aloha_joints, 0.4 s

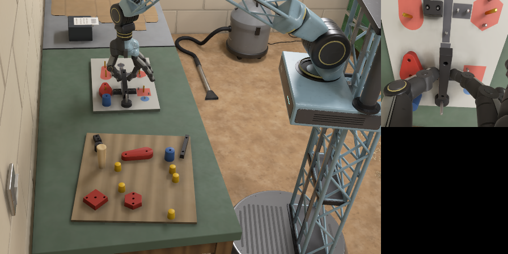R joints -8 57 -36 91 43 47 122, 768 -195 934, 0 1 -100, -98 -22 0, 16, tips 0 -21 176, 30 111 167, 0 19 178, -30 110 168. Torso joints 620. Base. Camera 540 1535 2031, -3 -79 -61, -100 -3 9
[-0.148, 0.995, -0.634, 1.582, 0.749, 0.826, 2.124, 0.11, 0.000, -0.021, 0.176, 0.030, 0.111, 0.167, 0.000, 0.019, 0.178, -0.030, 0.110, 0.168, 0.620, 0.000, 0.000, 0.000]

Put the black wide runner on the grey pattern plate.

[-0.147, 1.006, -0.626, 1.590, 0.761, 0.795, 2.119, 0.01, 0.000, -0.019, 0.175, 0.030, 0.111, 0.168, 0.000, 0.015, 0.177, -0.030, 0.111, 0.167, 0.620, 0.000, 0.000, 0.000]
